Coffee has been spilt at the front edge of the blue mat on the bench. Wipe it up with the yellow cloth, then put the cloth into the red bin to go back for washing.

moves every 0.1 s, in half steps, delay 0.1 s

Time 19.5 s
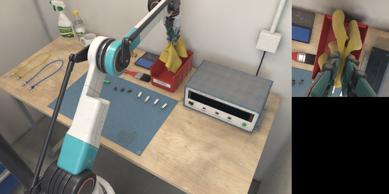C545 R524680523506599512585501448012e464613407

R502586498494500503500
R502586496492502503500
R500584496492500505500
R500582496492500505500
R500576496492500503500
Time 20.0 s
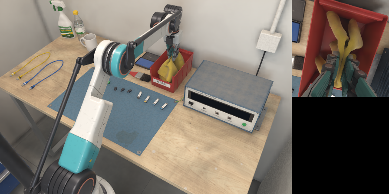C545 R524705523503600506586501448012e466620411

R500568496494500503500
R500552498494500503500
R502536498494500503500
R500516498
R500502496
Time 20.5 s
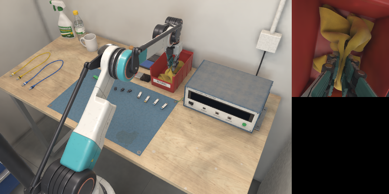C545 R524721523501600500585500448012e469629417

hold
hold
hold
hold
R502496498
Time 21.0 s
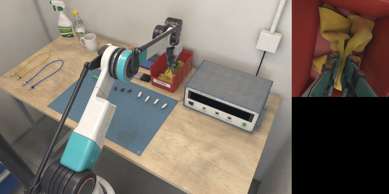C545 R524721522501600500585500448012e469629417

R504496496
hold
hold
hold
R500494498500500500540
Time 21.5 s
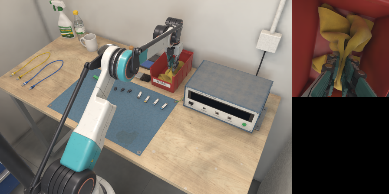C545 R524721522501600500585500448012e469629417

R500492498500500500540
R500484498500500500540
R500476496500500500540
R499458494
R499442492
